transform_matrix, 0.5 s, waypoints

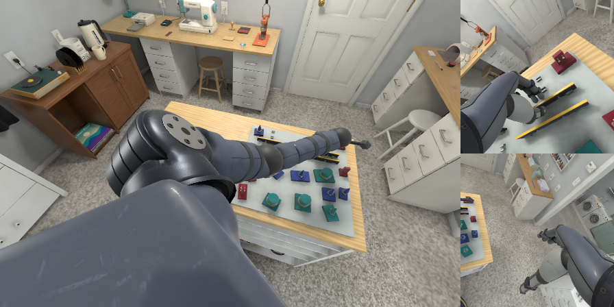R 496 -114 1336, 0 0 -100, 100 0 0, 96, tips 15 -12 123, 21 106 124, 4 106 125, -13 107 122, -28 104 102. L 695 313 898, 0 -1 -100, -70 -71 1, 13, tips 15 -33 125, 24 -61 125, 6 -61 126, -10 -40 66, -21 -39 59. Base. Head 62 54. Camera 85 64 1575, 28 52 -81, 88 -47 0
right matrix: 0.000 1.000 0.000 0.496 1.000 0.000 0.000 -0.114 0.000 0.000 -1.000 1.336; gripper: 0.096; thumb: 0.015 -0.012 0.123; index: 0.021 0.106 0.124; middle: 0.004 0.106 0.125; ring: -0.013 0.107 0.122; little: -0.028 0.104 0.102
left matrix: 0.712 -0.702 -0.004 0.695 -0.702 -0.712 -0.005 0.313 0.001 0.007 -1.000 0.898; gripper: 0.013; thumb: 0.015 -0.033 0.125; index: 0.024 -0.061 0.125; middle: 0.006 -0.061 0.126; ring: -0.010 -0.040 0.066; little: -0.021 -0.039 0.059
base: 0.000 0.000 0.000
head: 1.078 0.947

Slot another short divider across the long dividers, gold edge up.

right matrix: 0.000 1.000 0.000 0.496 1.000 0.000 0.000 -0.114 0.000 0.000 -1.000 1.337
left matrix: 0.712 -0.702 -0.003 0.696 -0.702 -0.712 -0.005 0.313 0.002 0.006 -1.000 0.892; gripper: 0.004; thumb: 0.015 -0.039 0.125; index: 0.024 -0.056 0.125; middle: 0.006 -0.055 0.126
head: 1.077 0.946
